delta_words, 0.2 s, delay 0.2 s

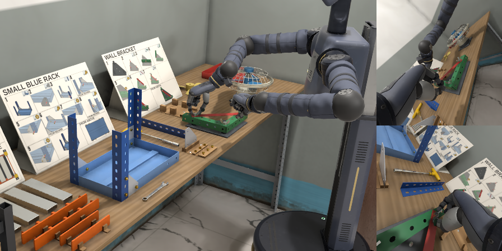R 72 774 1962, -14 99 -2, -98 -14 -14, 9, tips 14 30 124, 15 64 125, 6 44 74, -10 40 66, -21 39 60. L 233 716 1797, -29 86 42, 15 47 -87, 0, tips 10 -45 123, 23 -44 121, 6 -44 67, -10 -42 59, -21 -40 54. Base. Camera 1638, 2 39 92, 100 -5 0

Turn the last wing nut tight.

R left 2 near 2 cw 42 close 2t503501501i500499500m500500500r500500500l500500500 L left 1 down 1 tipaway 0t502501501i498498501m501500498r500500498l501499499 B500500500
